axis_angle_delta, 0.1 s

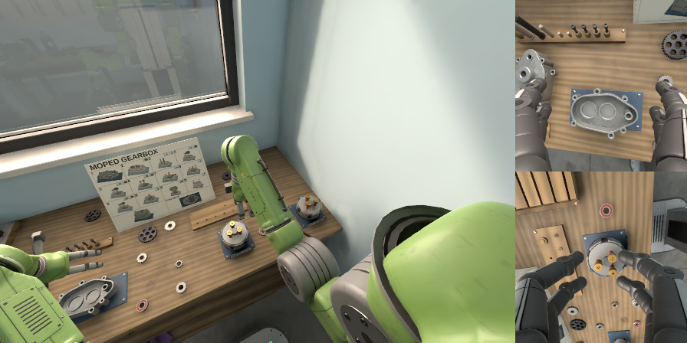R 482 -148 196, 0 1 -100, -99 12 0, 40, tips 19 -28 147, 18 28 147, -18 28 147, -18 -27 147. L 512 393 165, 40 15 -91, 3 -99 -15, 126, tips 18 74 147, 18 -74 147, -18 -74 147, -18 74 147. Base. Camera 107 -33 776, 64 -28 -72, -41 -91 0

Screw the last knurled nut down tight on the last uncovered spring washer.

right position: 0.4 -2.2 0.9; rotation: -0.97 0.25 -0.05 0.3; thumb: 0.0 0.0 0.0; index: 0.0 0.1 0.0; middle: 0.0 0.0 0.0; ring: 0.0 0.0 0.0
left position: 0.0 0.0 0.0; rotation: -0.47 0.87 0.18 0.1
base: 0.0 0.0 0.0
